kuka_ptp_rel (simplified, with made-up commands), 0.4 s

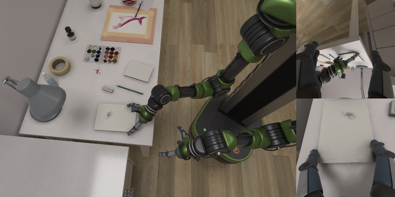R joints 36 1 114 26 -68 93, 519 -528 19, 36 -58 -73, -82 -57 5, 126, tips 0 -79 144, 12 69 148, -12 81 144. L joints -45 31 91 -4 -73 -127, 514 -285 100, -9 -55 -83, 100 -8 -6, 126, tips 0 75 146, 12 -74 147, -12 -75 146. Torso joints 457. Camera 708 -269 982, -32 -24 -92, -59 81 -1

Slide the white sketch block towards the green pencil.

R: PTP_REL {A1 -1.23, A2 -2.40, A3 2.56, A4 -0.97, A5 0.31, A6 1.17}
R: GRIP(123.3)
R: SET_thumb({thumb_x 0.0, thumb_y -1.9, thumb_z -1.2})
R: SET_index({index_x 0.0, index_y 2.0, index_z -0.7})
R: SET_middle({middle_x 0.0, middle_y 2.7, middle_z -0.7})
L: PTP_REL {A1 0.00, A2 0.03, A3 -0.08, A4 0.00, A5 0.03, A6 0.00}
